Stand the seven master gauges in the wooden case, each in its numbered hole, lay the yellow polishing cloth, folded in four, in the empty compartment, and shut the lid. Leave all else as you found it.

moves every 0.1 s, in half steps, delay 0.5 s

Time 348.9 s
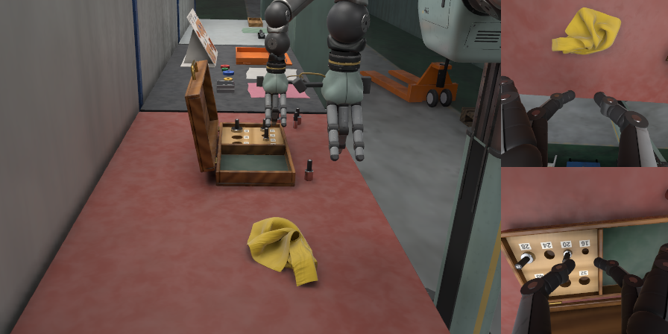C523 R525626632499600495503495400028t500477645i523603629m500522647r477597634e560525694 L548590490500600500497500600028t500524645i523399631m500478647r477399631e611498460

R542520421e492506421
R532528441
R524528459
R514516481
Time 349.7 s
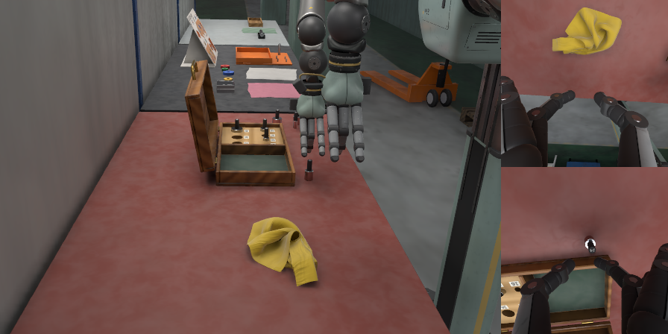C523 R547630588500600495503495400028t500476645i523602629m500522647r477596635e552530659 L548590490500600500497500600028t500524645i523399631m500478647r477399631e611498460

R500530500m500497499
R500534500t500506498i500499501m500490497r500504497
R499526502t500503500i500500499m500498500r500503497
R503514503t500504500m500497501
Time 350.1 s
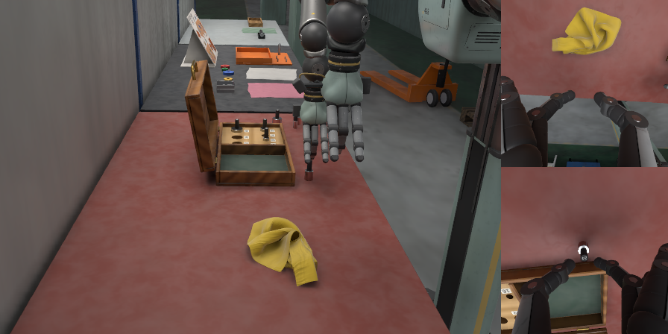C523 R549633585500600495503495400028t500476645i523602629m500522647r477596635e552532656 L548590490501600500497500600028t500524645i523399631m500478647r477399631e611498460

Rt500503501i500501499m500498502
Rt500504501m500496501
Rt500504500m500495500
Rt500505500m500494500
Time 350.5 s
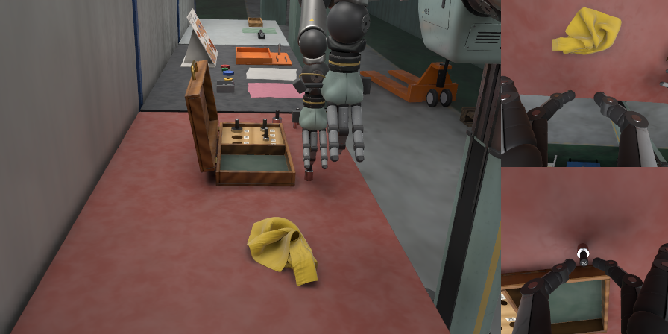C523 R549638585500600495503495400023t500478644i523602630m500518646r477601631e552535655 L548590490501600500497500600028t500524645i523399631m500478647r477399631e611498460

Rt500505500m500497500
Rt500503499m500493497r500499501
Rt500508496i500499501m500485493r500495504
Rt500514493i500496504m500477488r500494505
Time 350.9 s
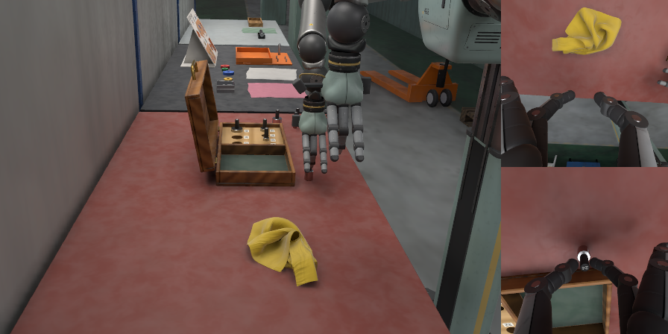C523 R549640585500600495503495400015t500482645i523600632m500515647r477603629e553536655 L548590490501600500497500600028t500524645i523399631m500478647r477399631e611498460

R501494502i500493506r500494505
R502472501t500514494i500493506m500478489r500494505
R502446501i500494505r500494505
R503426503i500495503r500493505
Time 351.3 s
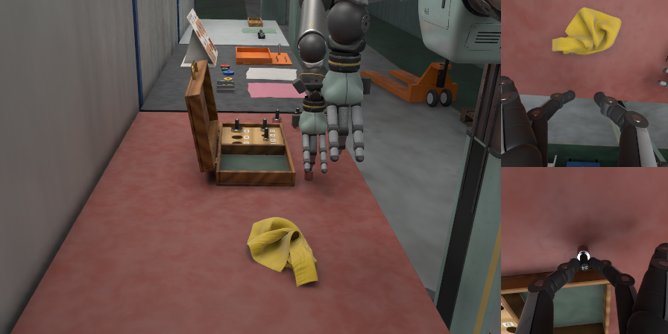C523 R549640585500600495503495400010t500485645i523601631m500513648r477603629e553536655 L548590490501600500497500600028t500524645i523399631m500478647r477399631e611498460

R499416510i500497502r500493504e493442510
R488424534500490500500i500497502r500494504e494426527
R476440562500480500500i500495503r500494504e498428549 Le495498503
R465466592500472500500i500497502r500494503e508454573
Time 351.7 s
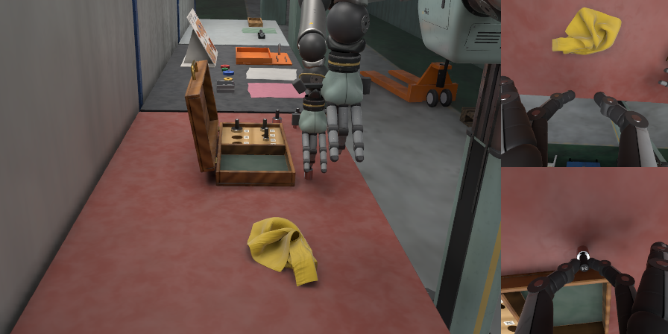C523 R549638585500600495503495400008t500486644i523595636m500511646r477596635e552535655 L548590490501600500497500600028t500524645i523399631m500478647r477399631e611498460

R458488609500468500500i500498501r500498501e513472583
R453498618500464500500i500498501r500499500
R454498614500464500500r500498501
R455496612500464500500
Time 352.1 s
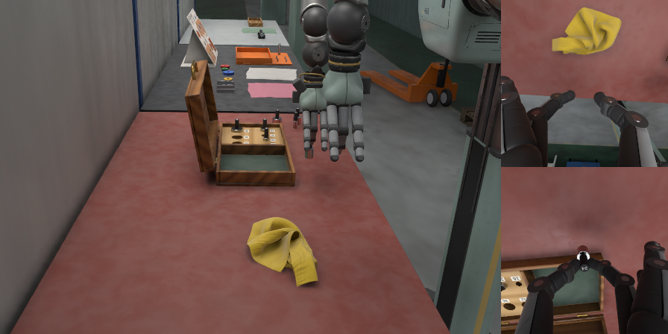C523 R547622587500600495506495400008t500486644i523589640m500511646r477588640e551523660 L548590490500600500497500600028t500524645i523399631m500478647r477399631e611498460

R456498614502464501500i500498501r500497501
R454498616502464501500
R454498616500464500500r500498501
R457500612500464500500
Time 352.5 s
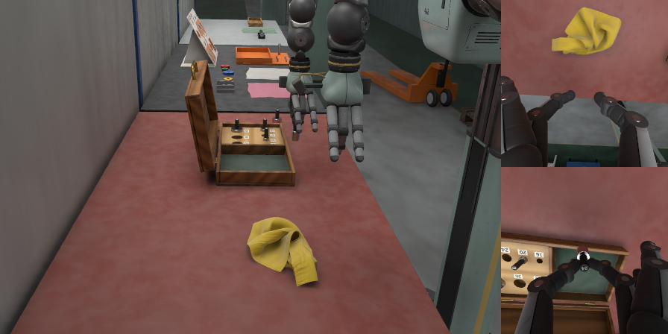C523 R538618609502600495529495405008t500486644i523585642m500511646r477583643e554515678 L548590490501600500497500600028t500524645i523399631m500478647r477399631e611498460

R459506605501466502500
R473526571502476501500i500498501r500498500
R487546538500488500500
R497552512
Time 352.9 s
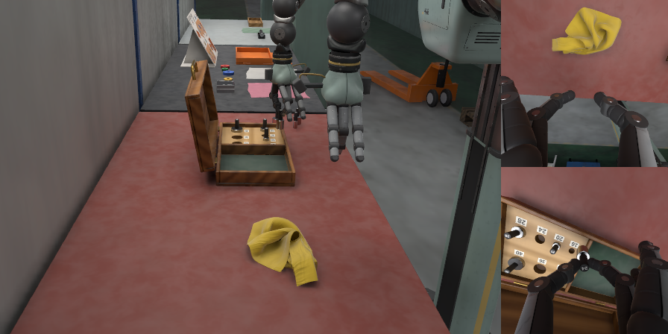C523 R528618634503600496554495416008t500486644i523583643m500511646r477580644e560512694 L548590490501600500497500600028t500524645i523399631m500478647r477399631e611498460

R499548502
R502528501
hold
hold
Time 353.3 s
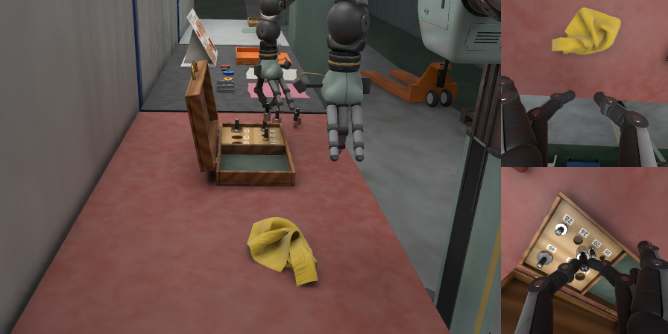C523 R519620655504600497571495430008t500486644i523583643m500511646r477578645e564512702 L548590490500600500497500600028t500524645i523399631m500478647r477399631e611498460

hold
R504500499
R504506499
R504508499
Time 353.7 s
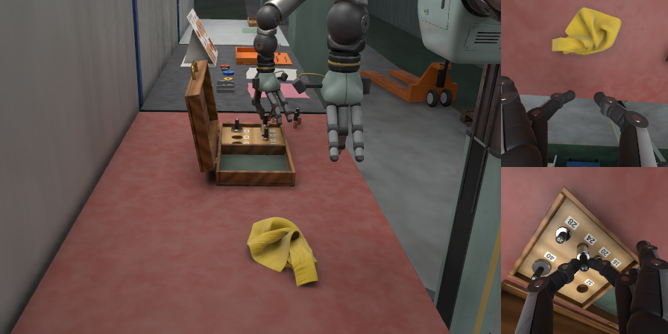C523 R519630656504600497573495432008t500486644i523581644m500511646r477577645e563518701 L548590490501600500497500600028t500524645i523399631m500478647r477399631e611498460

R504506501
R504504501
R502504501
R502504501
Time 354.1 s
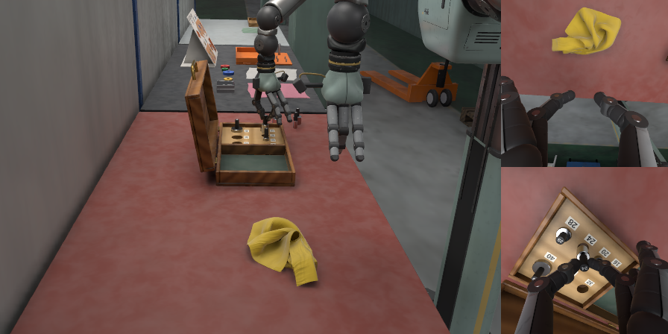C523 R519630656504600497573495431008t500486644i523581644m500511646r477577645e563518701 L548590490500600500497500600028t500524645i523399631m500478647r477399631e611498460

R502502501
hold
hold
R501508502
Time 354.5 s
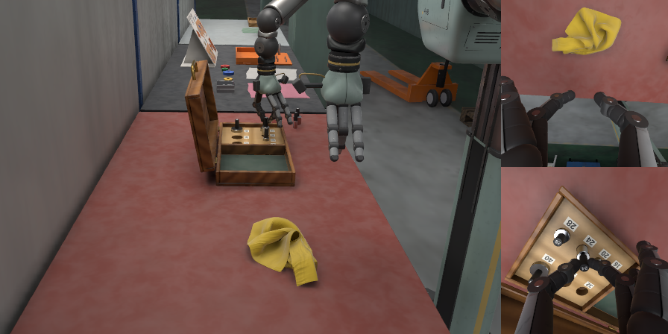C523 R519632656504600497573495431008t500486644i523581644m500511646r477577645e563519701 L548590490501600500497500600028t500524645i523399631m500478647r477399631e611498460

R501516502
R502518501
R504516501t500511496m500483492
R504510501t500504499m500494498
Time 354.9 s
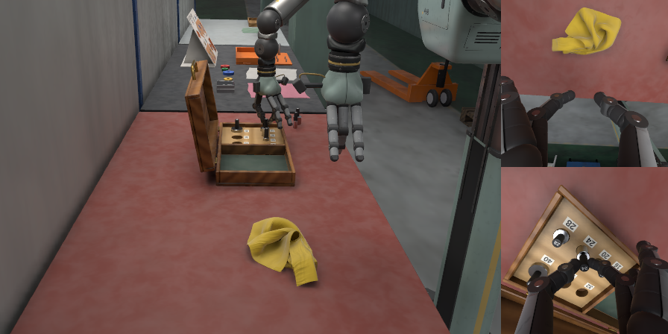C523 R519633656504600497573495431008t500486644i523581644m500511646r477577645e563520700 L548590490501600500497500600028t500524645i523399631m500478647r477399631e611498460

Rt500499500m500501500
hold
Rt500499500
Rm500500499
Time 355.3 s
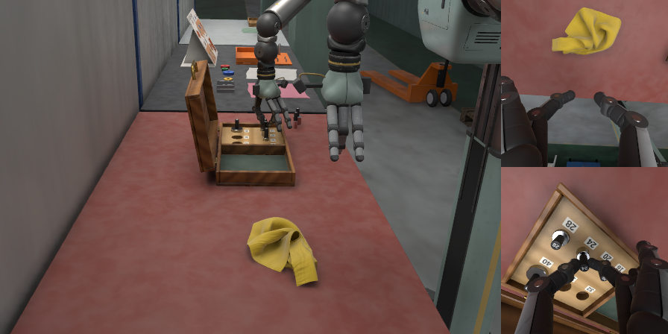C523 R519636656504600497573495431008t500486644i523581644m500511646r477577645e562521700 L548590490501600500497500600028t500524645i523399631m500478647r477399631e611498460

Rt500497500i500503499m500503500r500503499
Rt500493500i500509495m500508500r500510495
Rt500493500i500514491m500507500r500514493
Rt500496500m500504500r500514492
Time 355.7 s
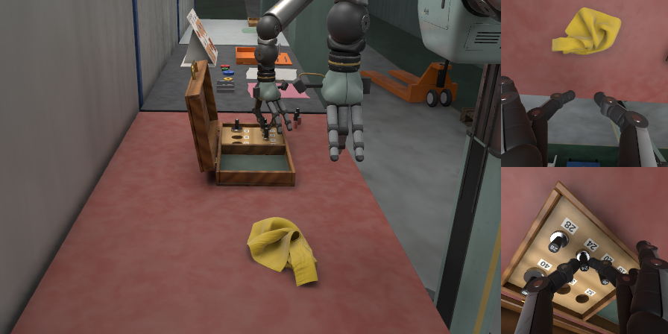C523 R519638656504600497573495431011t500484645i523581644m500513647r477577645e562522699 L548590490501600500497500600028t500524645i523399631m500478647r477399631e611498460

R501494502t500499500r500512492
R501472502t500501500i500505496r500511492e498480499
R505448506t500499500i500504496m500502500r500508494
R521444527i500504496r500505496
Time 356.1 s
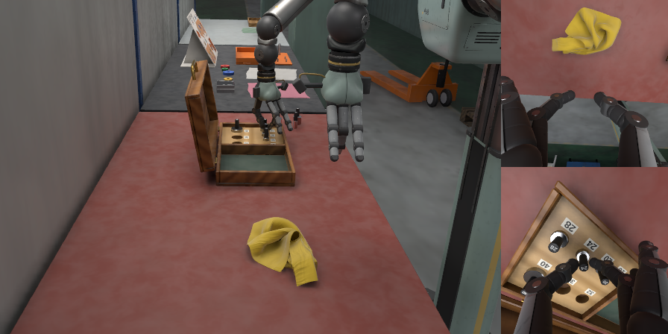C523 R519638656504600497573495431017t500481645i523585642m500516647r477581643e562522699 L548590490501600500497500600028t500524645i523399631m500478647r477399631e611498460

R542454556i500504496
R558472586i500504497r500501499
R571490606
R576502610
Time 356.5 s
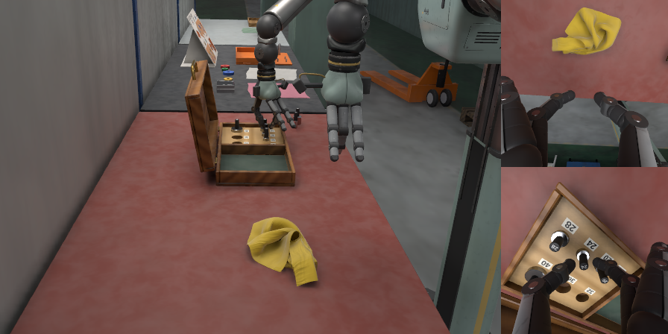C523 R519635656504600497573495431025t500477645i523596635m500520647r477597634e563520700 L548590490501600500497500600028t500524645i523399631m500478647r477399631e611498460

R573504607i500504496e590516578
R566514594e583528564
R553522576i500504496e566528546
R539526559i500504496
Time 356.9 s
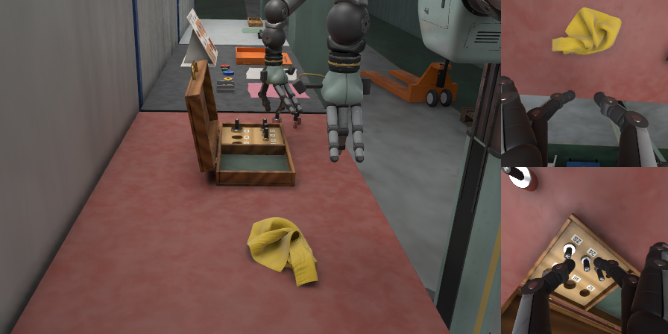C523 R527626667504600497573495431028t500477645i523597634m500522647r477602629e571514712 L548590490501600500497500600028t500524645i523399631m500478647r477399631e611497460

R529528542502500501500i500504496r500502498
R517516522
R507504506
hold
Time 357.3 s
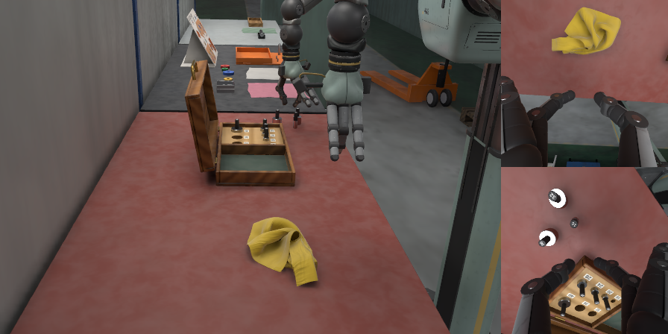C523 R542627689504600496573495431028t500476645i523599632m500522647r477601630e591517730 L548590490501600500497500600028t500524645i523399631m500478647r477399631e611498460

Ri500504496
hold
hold
R501498498i500504496
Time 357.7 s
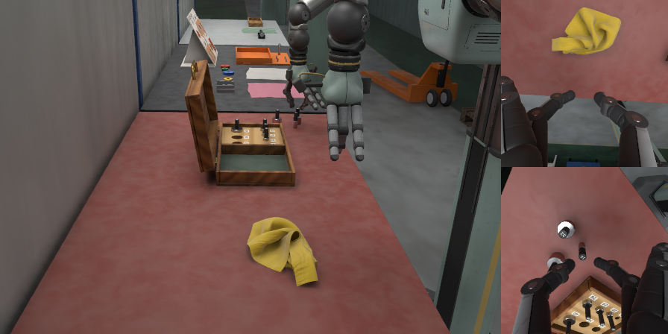C523 R548632699504600497573495432028t500476645i523599633m500522647r477601631e599520734 L548590490501600500497500600028t500524645i523399631m500478647r477399631e611498460

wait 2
R502500499
Ri500504496
hold
R502506501t500501500i500505496m500499500r500502498
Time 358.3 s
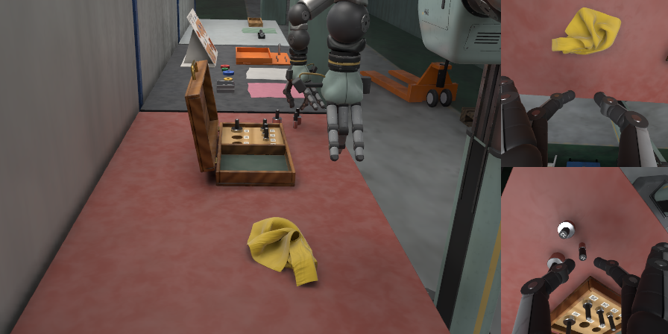C523 R548632699504600497573495432028t500476645i523598633m500522647r477601631e599520734 L548590490501600500497500600028t500524645i523399631m500478647r477399631e611498460

R501522502t500505499i500504497m500493498r500501499
R501530502t500502500i500504496m500498500r500502498
R501528502t500503499m500496499r500502498
R501520502t500507498i500498501m500491497r500499500
Rt500503500i500501499m500498500r500502498
Rt500503501i500502499m500498502
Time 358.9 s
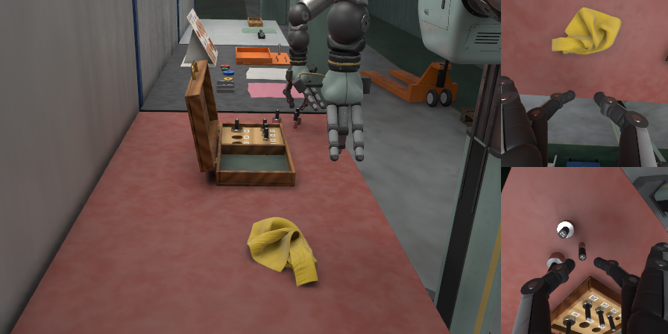C523 R548633699504600497573495431028t500476645i523598633m500522647r477601631e598521734 L548590490501600500497500600028t500524645i523399631m500478647r477399631e611498460

Rt500503501m500500502
Rt500504501m500497501
Rt500505500m500495500
Rt500501500m500499500
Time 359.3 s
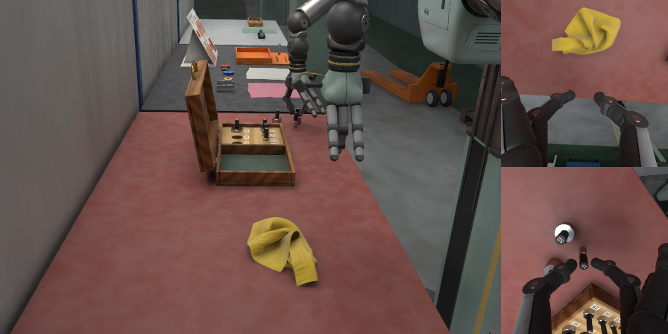C523 R548639699504600497573495432017t500481644i523601630m500515645r477599632e597523733 L548590490501600500497500600028t500524645i523399631m500478647r477399631e611498460

Rt500505497i500499501m500491496r500502498
Rt500509495i500496504m500484492r500499501
Rt500513494i500493506m500480490r500496503
R502486499i500493506r500494504
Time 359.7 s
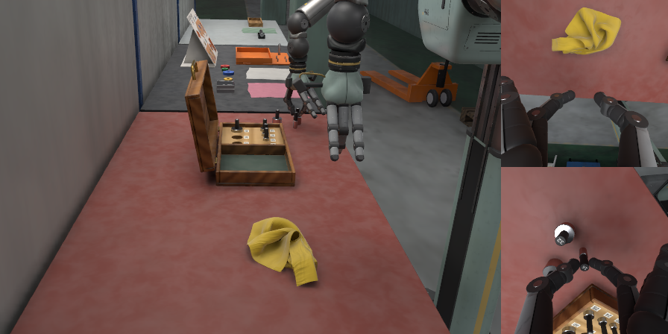C523 R548639699504600497573495432011t500485645i523603629m500514647r477599632e597523733 L548590490501600500497500600028t500524645i523399631m500478647r477399631e611498460

R502462499t500513495i500494505m500481491r500494505
R502438499i500493505m500480491r500493504
R502422499i500494504r500493504
R496422484t500513494i500496503m500479490r500493504
R486430461i500495503r500493504e480474490
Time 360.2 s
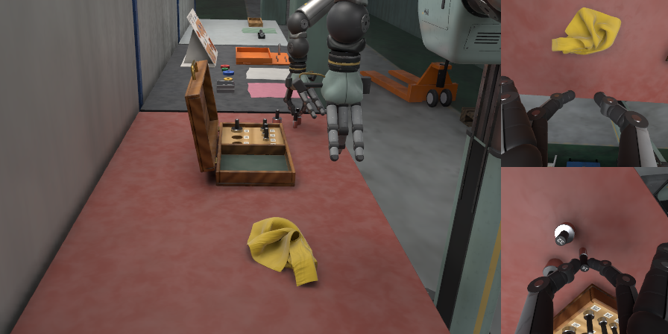C523 R548639699504600497573495431008t500486644i523599632m500511646r477597634e597523733 L548590490501600500497500600028t500524645i523399631m500478647r477399631e611498460

R473452434i500496502r500493504e446474470
R462478410i500498501
R454494393i500497501r500496501
R451498388i500496502
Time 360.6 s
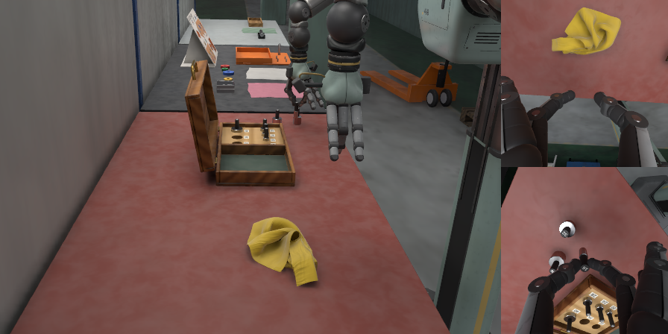C523 R548628699503600497573495432007t500487644i523591639m500511646r477588640e601520735 L548590490501600500497500600028t500524645i523399631m500478647r477399631e611498460

R457498392
R455498391i500495502r500499500e418498418
R456498393e425496416
R455498391
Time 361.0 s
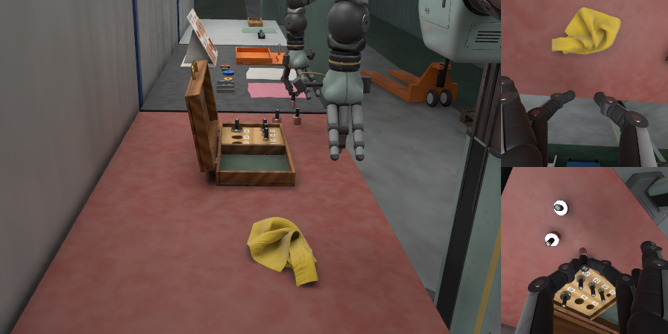C523 R542617686504600497573495432007t500487644i523586641m500511646r477581644e592515730 L548590490500600500497500600028t500524645i523399631m500478647r477399631e611497460

R456502395i500498501
R459508405
R469520428
R485542460
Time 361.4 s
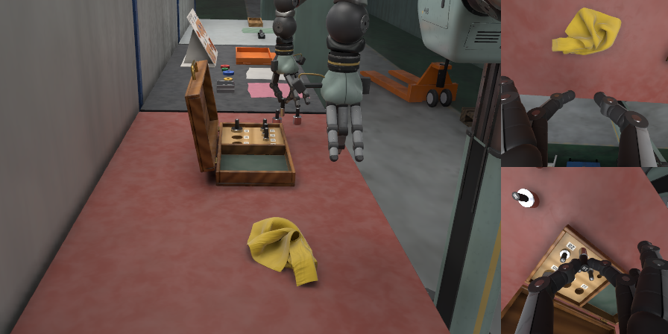C523 R532618662504600497573495431007t500487644i523582643m500511646r477578645e574515715 L548590490501600500497500600028t500524645i523399631m500478647r477399631e611497460

R497552489
R501550502
R501534504
R501514502
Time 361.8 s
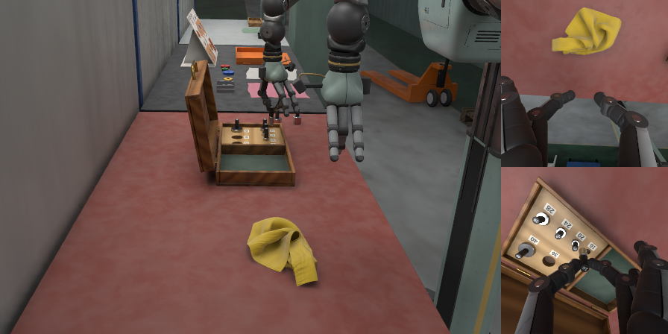C523 R522618640504600497573495431007t500487644i523578645m500511646r477577645e560516695 L548590490501600500497500600028t500524645i523399631m500478647r477399631e611497460

hold
hold
R503498503
hold
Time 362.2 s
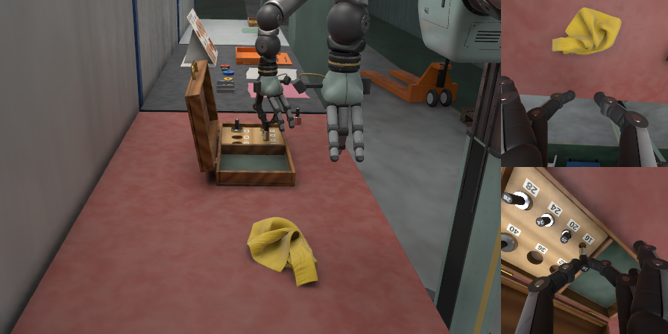C523 R519629634504600497573495431007t500487644i523578645m500511646r477577645e557523688 L548590490500600500497500600028t500524645i523399631m500478647r477399631e611497460

hold
R503500505
hold
hold
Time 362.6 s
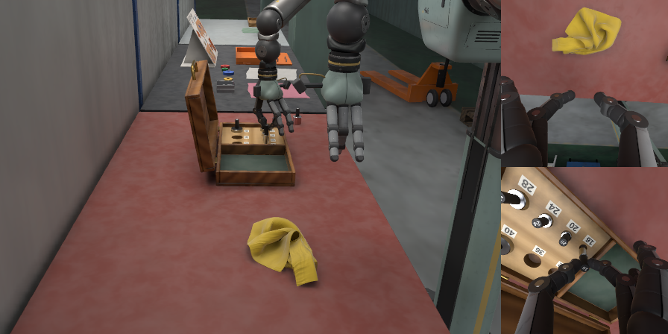C523 R519631634504600497573495432007t500487644i523578645m500511646r477577645e557524688 L548590490501600500497500600028t500524645i523399631m500478647r477399631e611497460

hold
R506496502
hold
R506500502
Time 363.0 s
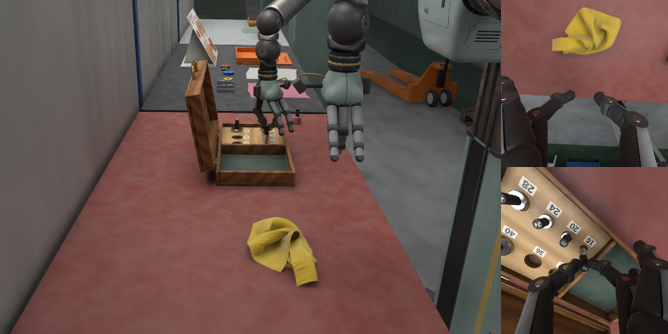C523 R519631634504600497573496431007t500487644i523578645m500511646r477577645e557524688 L548590490501600500497500600028t500524645i523399631m500478647r477399631e611497460

R504504501
R504506501
R501506502
R501504502
R502502501
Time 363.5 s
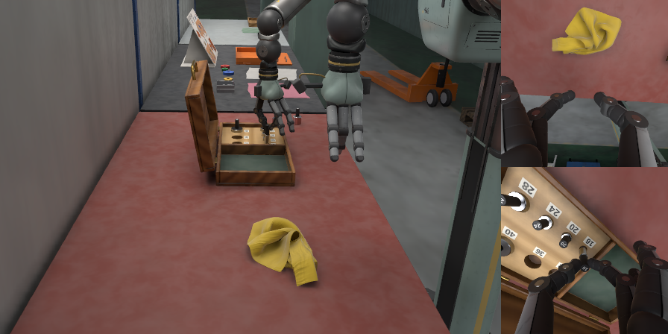C523 R520631634503600497573496431007t500487644i523578645m500511646r477577645e557524689 L548590490501600500497500600028t500524645i523399631m500478647r477399631e611497460

R502502501
hold
hold
hold
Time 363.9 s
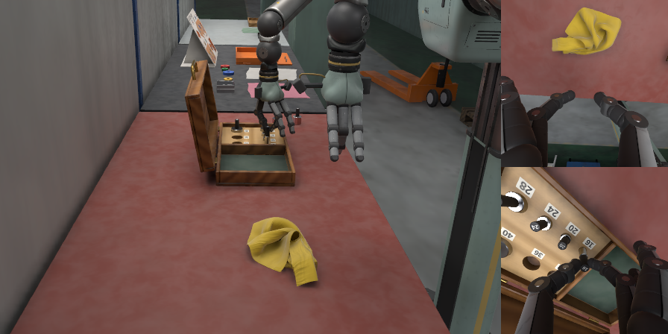C523 R520632634504600497573496431007t500487644i523578645m500511646r477577645e557525689 L548590490501600500497500600028t500524645i523399631m500478647r477399631e611497460

hold
hold
R502496501
hold
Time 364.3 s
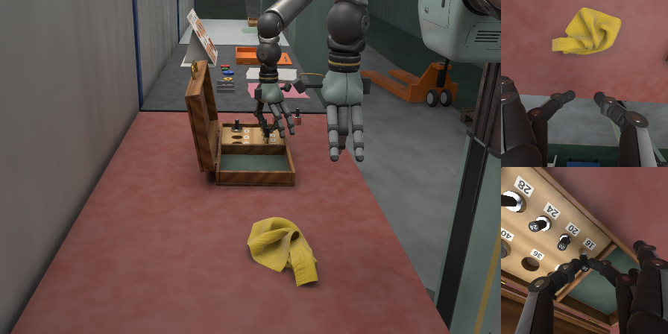C523 R520633634503600497573496432007t500487644i523578645m500511646r477577645e557525688 L548590490501600500497500600028t500524645i523399631m500478647r477399631e611497460

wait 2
R501508502e498500493
R501516502
R501518502
R503516503t500510496m500484493
R504510501t500503499m500494498
Rt500499500m500501500
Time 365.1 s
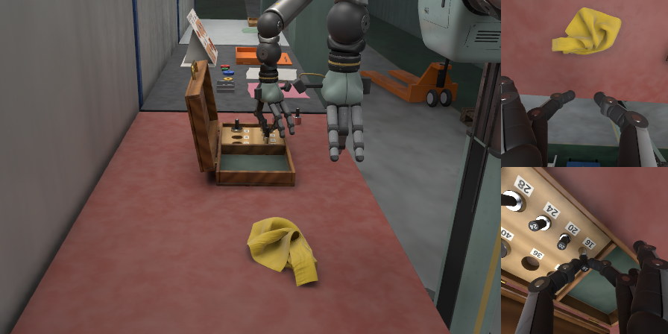C523 R520633634503600497573496431007t500487644i523578645m500511646r477577645e557525688 L548590490501600500497500600028t500524645i523399631m500478647r477399631e611497460

hold
Rt500499500
Rm500500499
Rt500497500i500505498m500503500r500505498
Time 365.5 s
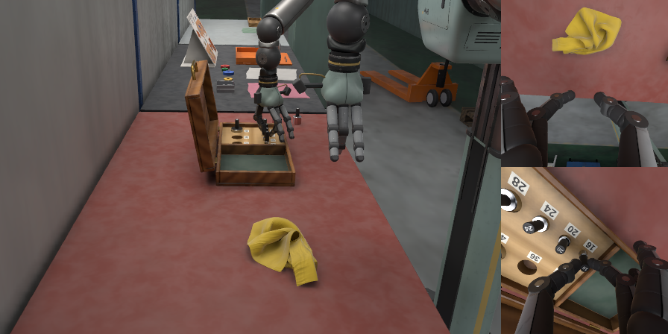C523 R520637634504600497573495431007t500487644i523578645m500512646r477577645e557527687 L548590490501600500497500600028t500524645i523399631m500478647r477399631e611498460

Rt500493500i500511494m500507500r500510495
Ri500514492r500513493
Rt500496500i500513492m500504500r500516490
R501496502i500514490m500501500r500511493
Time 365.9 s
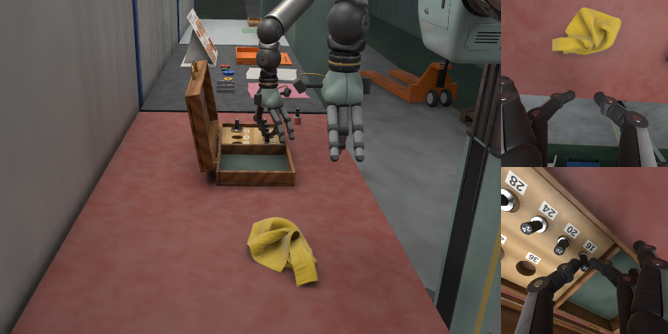C523 R520637634503600497573496431011t500485645i523578645m500514647r477577645e557527687 L548590490501600500497500600028t500524645i523399631m500478647r477399631e611498460

R501474502i500510492r500508494
R503452505t500498500i500507494m500502500r500506496
R507444525r500505497
R512450553r500504497
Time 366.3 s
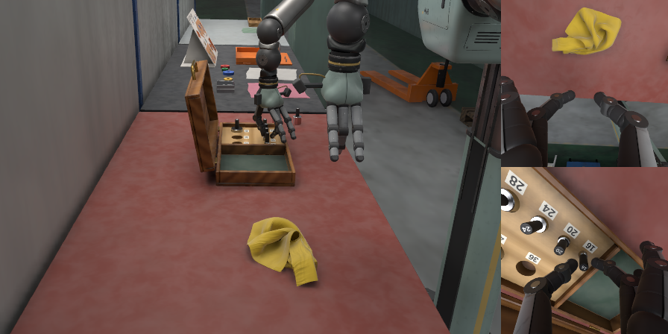C523 R520637634503600497573496431021t500480645i523587640m500519646r477586641e557527687 L548590490501600500497500600028t500524645i523399631m500478647r477399631e611498460

R515468586
R519488614e542482577
R522498623e548484577
R520498623
